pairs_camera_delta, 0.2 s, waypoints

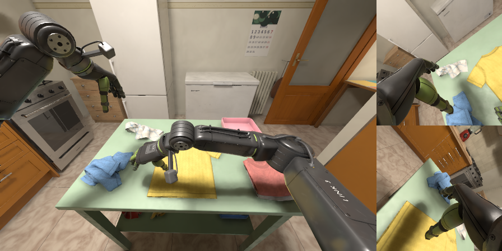R -139 158 468, -9 66 75, -100 -8 -5, 96, tips 15 -12 123, 21 106 124, 4 106 125, -13 107 122, -28 104 102. L -270 -87 459, 0 81 58, -2 58 -81, 96, tips 15 12 123, 21 -106 124, 4 -106 125, -13 -107 122, -28 -104 102. Base. Camera 1309, 0 -81 -58

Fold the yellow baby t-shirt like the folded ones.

R: position x=+4 y=+14 z=-14 rotation rx=-7.9 ry=+4.0 rz=-0.1 thumb thumb_x=+0 thumb_y=+0 thumb_z=+0 | L: position x=+0 y=+1 z=+1 rotation rx=+0.0 ry=+0.0 rz=+0.0 | base forward=+0 left=+0 turn_left=+0.0
